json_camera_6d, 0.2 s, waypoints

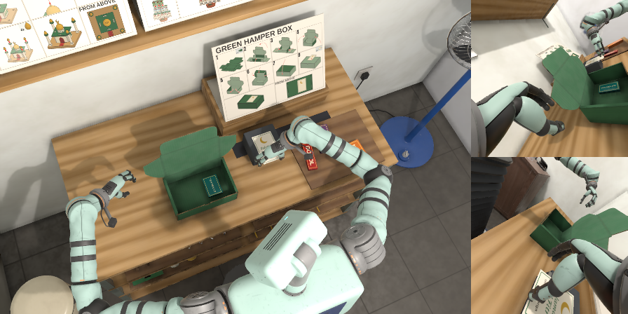R 123 13 1628, -6 39 92, -96 23 -16, 68, tips 13 -1 104, 18 79 105, 4 79 105. L -339 95 1474, 28 13 95, -39 92 -1, 32, tips 13 -17 105, 17 -62 106, 3 -62 105. Base. Camera 1604, 6 -39 -92
{"right": {"position": [0.123, 0.013, 1.628], "rotation": [0.278, 0.892, -0.358, -0.959, 0.235, -0.159], "gripper": 0.068, "thumb": [0.013, -0.001, 0.104], "index": [0.018, 0.079, 0.105], "middle": [0.004, 0.079, 0.105]}, "left": {"position": [-0.339, 0.095, 1.474], "rotation": [0.876, 0.367, -0.312, -0.389, 0.921, -0.008], "gripper": 0.032, "thumb": [0.013, -0.017, 0.105], "index": [0.017, -0.062, 0.106], "middle": [0.003, -0.062, 0.105]}, "base": [0.000, 0.000, 0.000]}

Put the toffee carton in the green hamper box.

{"right": {"position": [0.173, -0.002, 1.638], "rotation": [0.253, 0.897, -0.363, -0.966, 0.212, -0.149], "gripper": 0.068, "thumb": [0.013, -0.001, 0.104], "index": [0.018, 0.080, 0.105], "middle": [0.004, 0.080, 0.105]}, "left": {"position": [-0.339, 0.095, 1.474], "rotation": [0.877, 0.367, -0.311, -0.389, 0.921, -0.009], "gripper": 0.033, "thumb": [0.013, -0.017, 0.105], "index": [0.017, -0.061, 0.105], "middle": [0.003, -0.062, 0.105]}, "base": [0.000, 0.000, 0.000]}
